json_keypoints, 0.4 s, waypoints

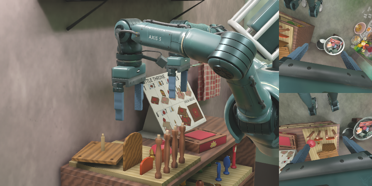R 353 -6 1094, 0 0 -100, 0 100 0, 110. L 357 381 1113, 0 0 -100, 0 100 0, 110. Base. Camera -135 1465 1403, 39 -90 -20, -92 -39 0
{"right": {"points": [352.5, -6.1, 1213.7, 352.5, -71.1, 1093.7, 352.5, 58.9, 1093.7]}, "left": {"points": [357.0, 381.6, 1232.8, 357.0, 446.5, 1112.7, 357.1, 316.5, 1112.8]}, "base": [0.0, 0.0, 0.000]}

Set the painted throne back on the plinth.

{"right": {"points": [352.4, -6.7, 1213.6, 352.5, -71.6, 1093.6, 352.5, 58.4, 1093.7]}, "left": {"points": [356.9, 381.0, 1233.0, 357.0, 446.0, 1113.0, 357.0, 316.0, 1113.0]}, "base": [12.5, 54.7, 0.015]}
